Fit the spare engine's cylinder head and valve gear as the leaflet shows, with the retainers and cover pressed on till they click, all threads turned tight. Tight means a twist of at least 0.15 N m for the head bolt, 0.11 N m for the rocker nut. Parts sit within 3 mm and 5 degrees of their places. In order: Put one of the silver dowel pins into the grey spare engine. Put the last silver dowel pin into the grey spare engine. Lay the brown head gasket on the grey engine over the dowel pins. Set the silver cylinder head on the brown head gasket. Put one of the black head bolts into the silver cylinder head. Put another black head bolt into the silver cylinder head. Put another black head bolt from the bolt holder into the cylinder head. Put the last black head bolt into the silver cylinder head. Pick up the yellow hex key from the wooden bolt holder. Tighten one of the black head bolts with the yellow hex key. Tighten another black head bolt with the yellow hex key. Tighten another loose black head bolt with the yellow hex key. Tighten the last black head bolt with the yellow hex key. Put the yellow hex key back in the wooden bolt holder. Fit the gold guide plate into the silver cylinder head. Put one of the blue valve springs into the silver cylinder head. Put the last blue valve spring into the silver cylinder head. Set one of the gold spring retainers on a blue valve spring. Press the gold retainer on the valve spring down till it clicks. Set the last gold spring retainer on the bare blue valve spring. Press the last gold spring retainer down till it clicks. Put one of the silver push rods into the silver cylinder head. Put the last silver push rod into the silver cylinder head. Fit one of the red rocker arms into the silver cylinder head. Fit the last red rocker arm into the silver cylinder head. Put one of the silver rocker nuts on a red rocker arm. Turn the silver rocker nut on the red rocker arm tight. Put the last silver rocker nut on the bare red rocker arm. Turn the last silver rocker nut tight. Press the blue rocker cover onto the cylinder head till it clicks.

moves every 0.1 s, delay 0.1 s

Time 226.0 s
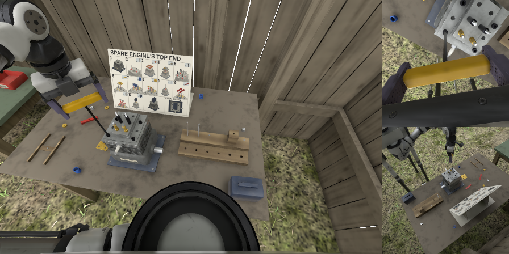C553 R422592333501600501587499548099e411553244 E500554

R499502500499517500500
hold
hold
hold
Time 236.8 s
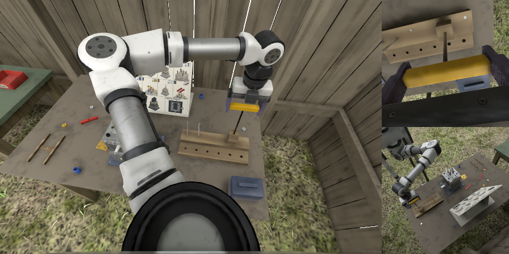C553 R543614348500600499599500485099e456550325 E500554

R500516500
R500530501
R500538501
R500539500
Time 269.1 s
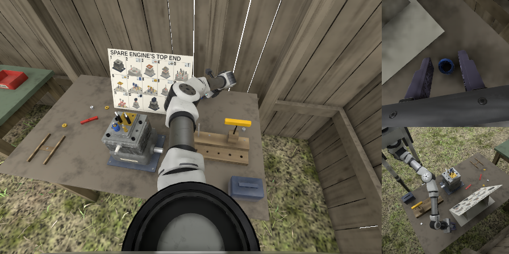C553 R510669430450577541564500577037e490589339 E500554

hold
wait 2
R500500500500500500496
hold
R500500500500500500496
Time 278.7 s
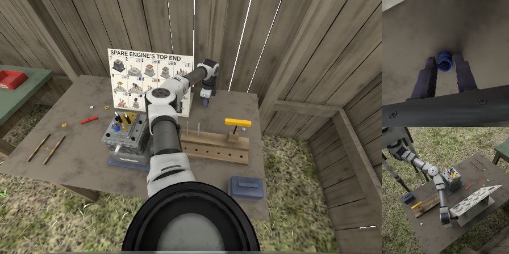C553 R518671412500600500533500594025e475591335 E500554

hold
R500500500500500500496
hold
R500500500500500500496
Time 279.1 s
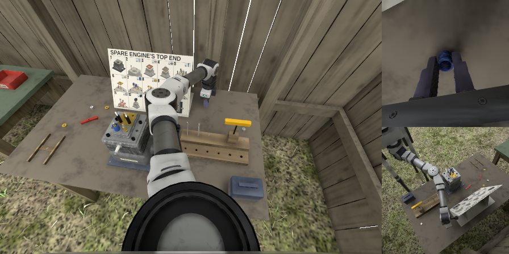C553 R518671412500600500533500594020e475591335 E500554

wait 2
R500493500
R499485499e494497499
R498476492500499500500e484492497
R496469483e474485495
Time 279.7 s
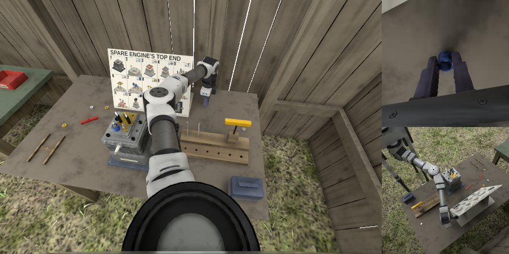C553 R518666411500600500533500594020e472590335 E500554

R493459472500498500500
R489451462
R486448455499498500500
R482450452499498500500
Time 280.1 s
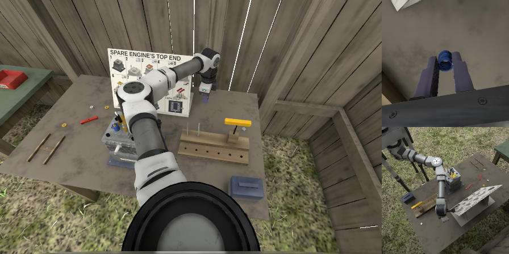C553 R515650400500600501531499595020e460582331 E500554

R478455449499497500500
R472460447499497500500
R466468446499497500500
R460475446499497500500
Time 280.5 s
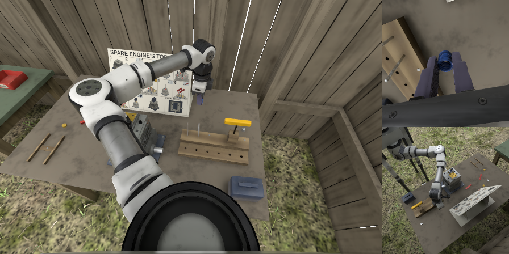C553 R504632377500600501527499596020e437569316 E500554

R455485447499497500500e455493450
R450491449499497500500e457499445
R447494452499497500500e460500440
R444492455
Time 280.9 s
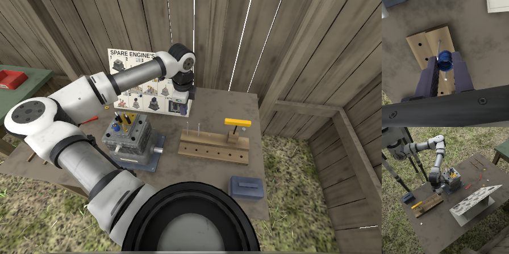C553 R488628359500600501523499597020e423568300 E500554

R441488459499498500500
R439483465499497500500
R438478470499497500500
R439474475499497500500
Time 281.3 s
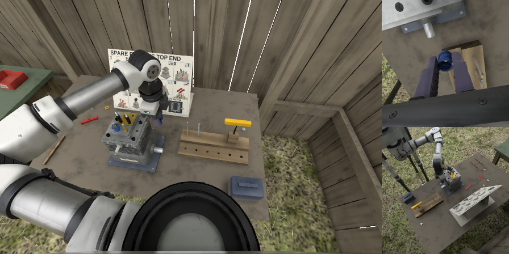C553 R462621342500600500519500598020e410565267 E500554

R443471481
R449472487500498500500
R463479491
R476487495500499500500
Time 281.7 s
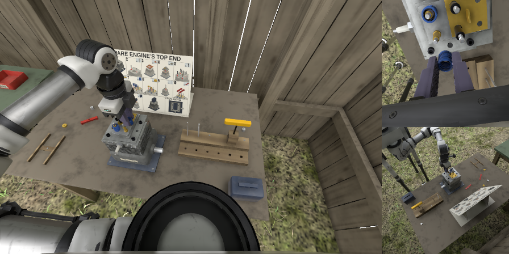C553 R442611336500600500517500599020e409562252 E500554

R489494498
hold
hold
hold
hold
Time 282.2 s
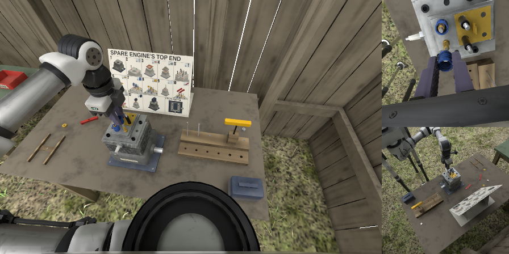C553 R439609335500600500516500599020e409562250 E500554

R500506501501500502500
R500512502502500503500
R500519501
R500522500501500501500
R500522500
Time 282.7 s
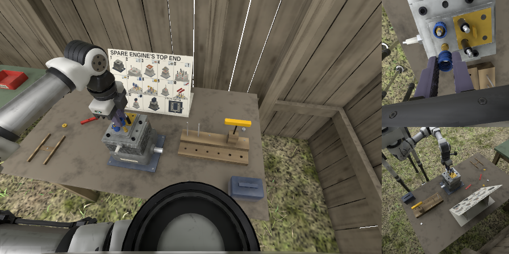C553 R439614335498600502516499599020e408564250 E500554

R500519500
R500514500
R500510500
R500505500
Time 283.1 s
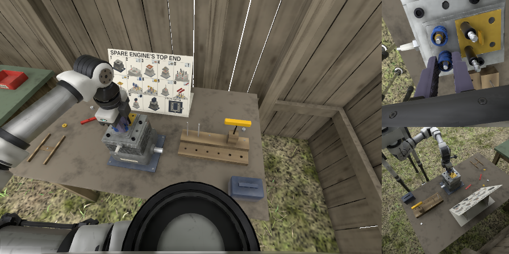C553 R439621335497600502516498599020e408567250 E500554

R500502500
R500501500
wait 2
R500501500500500500510
R500501500500500500507
hold
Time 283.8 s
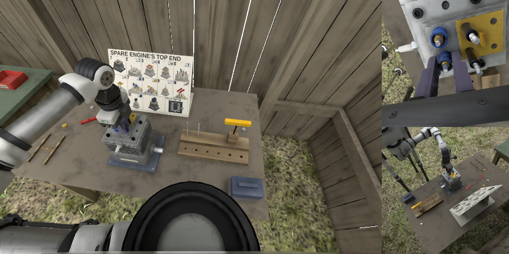C553 R439622335497600502516498599020e408567250 E500554

hold
hold
hold
R500497500
R500493500
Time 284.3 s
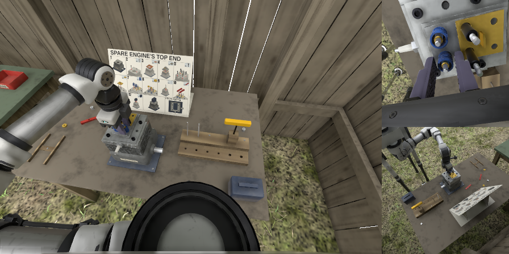C553 R439622335497600502516498599027e408567250 E500554

R500484500
R500474500
R500466500
R500464500
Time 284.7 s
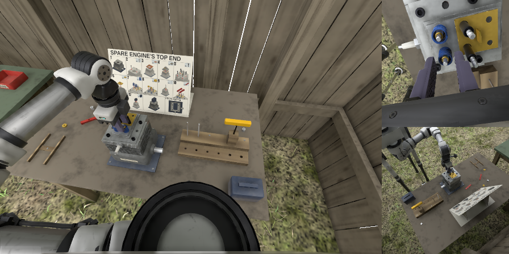C553 R439615335497600502516498599027e409563250 E500554

R500469500
R500478500
R501488500
hold
